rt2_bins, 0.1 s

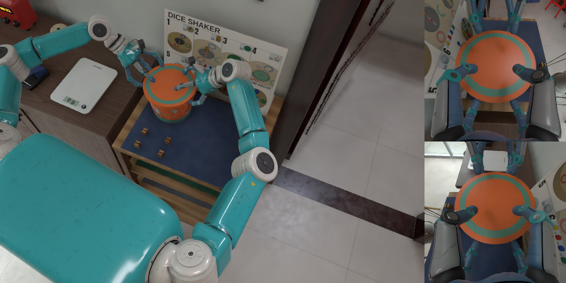R 549 56 167, -12 70 -70, 78 -37 -50, 82, tips 0 -47 123, 46 0 123, 0 48 123, -49 0 123. L 527 190 168, 12 -69 -71, -61 -62 50, 82, tips 0 47 123, 47 0 123, 0 -49 123, -49 0 123. Camera -47 -351 1150, 41 21 -88, 51 -86 3

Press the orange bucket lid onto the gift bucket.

0 128 128 128 128 128 128 95 128 128 128 128 128 128 128 127 129 129 128 128 128 128 128 128 128 128 95 128 128 128 128 128 128 128 128 128 128 128 128
